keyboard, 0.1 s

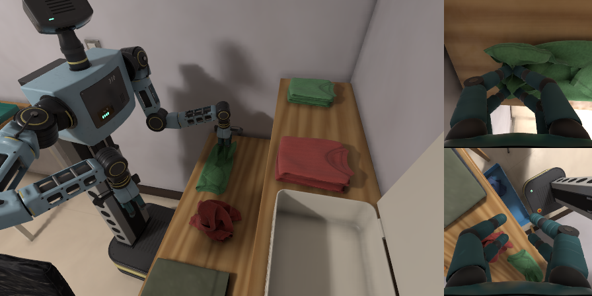R -333 695 486, -3 100 4, -70 -5 71, 33, tips 18 -24 131, 19 25 131, -19 24 131, -19 -24 131. L -22 855 960, 1 100 7, -25 7 -97, 0, tips 18 0 131, 19 -16 131, -19 -18 129, -19 -2 128. Base. Camera 921, -3 67 74, 100 5 0

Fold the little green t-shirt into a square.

R> x1 L> d1 r1
